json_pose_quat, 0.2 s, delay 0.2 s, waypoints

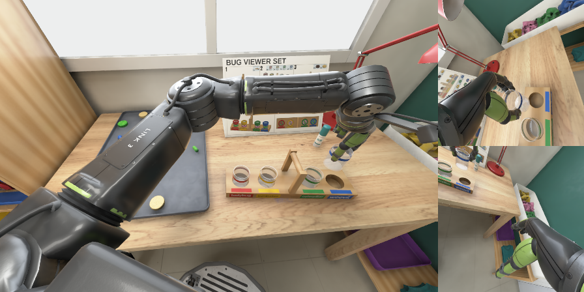R 195 -467 918, 0 0 -100, 99 -14 0, 96, tips 15 -12 123, 21 106 124, 4 106 125, -13 107 122, -28 104 102. L 489 -190 873, 0 0 -100, -80 60 0, 43, tips 15 -16 124, 24 -74 125, 6 -74 125, -10 -43 56, -22 -42 51. Base. Head 20 45. Camera 97 24 1192, 67 24 -71, 34 -94 0
{"right": {"position": [0.195, -0.467, 0.918], "rotation": [0.000, -0.756, -0.655, -0.001], "gripper": 0.096, "thumb": [0.015, -0.012, 0.123], "index": [0.021, 0.106, 0.124], "middle": [0.004, 0.106, 0.125], "ring": [-0.013, 0.107, 0.122], "little": [-0.028, 0.104, 0.102]}, "left": {"position": [0.489, -0.190, 0.873], "rotation": [0.001, -0.448, 0.894, 0.000], "gripper": 0.043, "thumb": [0.015, -0.016, 0.124], "index": [0.024, -0.074, 0.125], "middle": [0.006, -0.074, 0.125], "ring": [-0.010, -0.043, 0.056], "little": [-0.022, -0.042, 0.051]}, "base": [0.000, 0.000, 0.000], "head": [0.348, 0.783]}

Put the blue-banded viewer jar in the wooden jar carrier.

{"right": {"position": [0.195, -0.467, 0.919], "rotation": [0.000, -0.752, -0.659, -0.001]}, "left": {"position": [0.474, -0.217, 0.834], "rotation": [0.001, -0.432, 0.902, -0.005], "gripper": 0.028, "thumb": [0.016, -0.034, 0.121], "index": [0.023, -0.065, 0.124], "middle": [0.006, -0.065, 0.123], "little": [-0.021, -0.042, 0.051]}}
